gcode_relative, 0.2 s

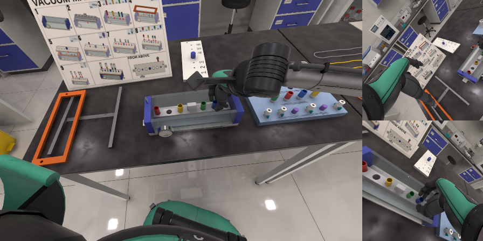R 458 28 888, 1 5 -100, 92 38 3, 23, tips 15 27 124, 23 66 125, 7 65 125, -10 40 63, -22 40 56. L 367 351 1156, 0 0 -100, -100 0 0, 96, tips 15 12 123, 24 -105 124, 6 -106 125, -10 -40 67, -21 -39 59. Base. Head 17 46. Camera 154 24 1230, 52 21 -83, 29 -96 -5

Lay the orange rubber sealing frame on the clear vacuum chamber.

T1 G91 G1 X-0.4 Y0.1 Z0.4 A0.0 B0.0 C0.0 S24.0
T1 M100 (middle) -1.1 1.1 0.5
T1 M100 (ring) 0.1 0.1 1.5
T1 M100 (little) 0.9 -0.1 1.1
